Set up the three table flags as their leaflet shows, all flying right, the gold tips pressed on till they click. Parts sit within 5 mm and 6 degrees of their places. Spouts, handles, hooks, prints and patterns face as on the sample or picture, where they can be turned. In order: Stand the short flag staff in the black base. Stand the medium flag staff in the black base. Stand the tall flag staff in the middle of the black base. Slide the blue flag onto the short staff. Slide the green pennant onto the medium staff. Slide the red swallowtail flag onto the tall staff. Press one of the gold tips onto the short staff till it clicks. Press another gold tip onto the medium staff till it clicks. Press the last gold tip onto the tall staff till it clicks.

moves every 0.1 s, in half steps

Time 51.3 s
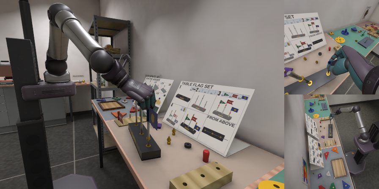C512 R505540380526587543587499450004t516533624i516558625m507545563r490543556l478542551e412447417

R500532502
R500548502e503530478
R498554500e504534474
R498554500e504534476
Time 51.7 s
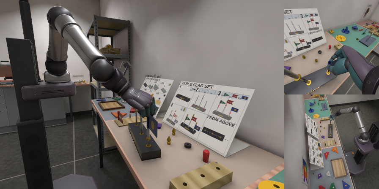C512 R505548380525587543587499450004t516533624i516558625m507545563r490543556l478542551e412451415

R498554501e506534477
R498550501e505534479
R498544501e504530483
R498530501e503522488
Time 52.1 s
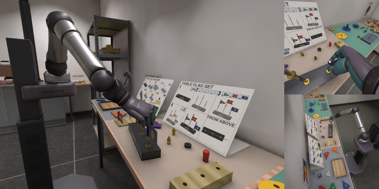C512 R505557380525587543587499450004t516533624i516558625m507545563r490543556l478542551e413456411

hold
hold
hold
Rt500508498i501493498
R500500502t500503499i500497499
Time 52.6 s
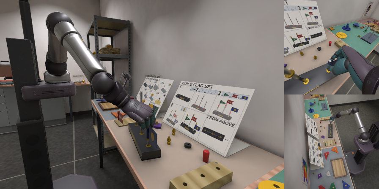C512 R505558380526587543587499450004t516533624i516558625m507545563r490543556l478542551e413458410

Rt500499500i500501500
Rt500497500i500503500
Rt500495500i499505500
R498496501t500485500i499516500m500499505r500499502l501498502
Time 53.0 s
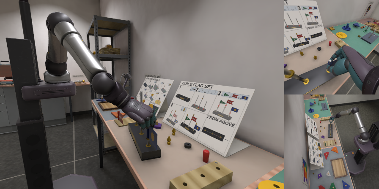C512 R505558380526587543587499450009t515530624i516561625m507545563r490543556l478542551e413458410

R498480501t500489500i500513500m500499504r500498506l501497503
R498460501i500509500m500499508r500499504l500499504
R498448501m500500506r500499503l500499503
R498450501m500500506r500500502l500500502
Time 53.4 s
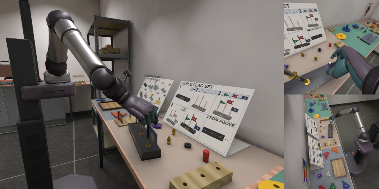C512 R505553380526587543587499450025t515519624i515574626m507544570r490541561l478540555e413454412

R498466501l500500502
Rm500500502r500500502
Rr500500502l501500502
Rr500500502l501500502
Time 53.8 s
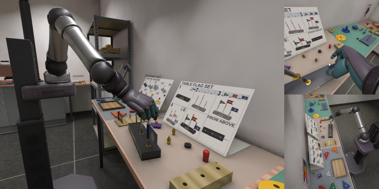C512 R505549380526587543587499450026t515519624i515574626m507544574r490541564l479539558e413452414

Rr500500502
Rl500500502
R490490506r500499501
R478478515500498500500e479476503
R458460529500496500500e462454511
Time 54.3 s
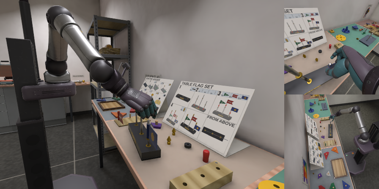C512 R503547382525587543587499451026t515519624i515574626m507544574r490540566l478539560e412450415

R434442544e445432522
R419432561502494500500e434418535
R414432576502494500500e429414547
R418444593502492500500e432422551
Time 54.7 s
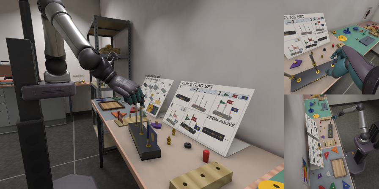C512 R490536392524586544588499453026t515519624i515574626m507544574r490540566l478539560e401437420

R425460607502490500500e437432555
R434482620502490500500e449444551
R446502629502490500500e469456550
R457518634
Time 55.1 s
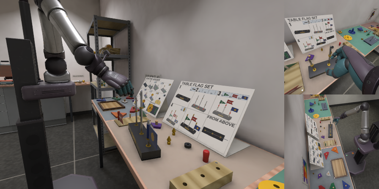C512 R480533413522586546591499458026t515519624i515574626m507544574r490540566l478539560e392427429

R468528634500492500500
R475536636500492502500
R482538634501492502500e511496515
R494542634502492500500e529502515
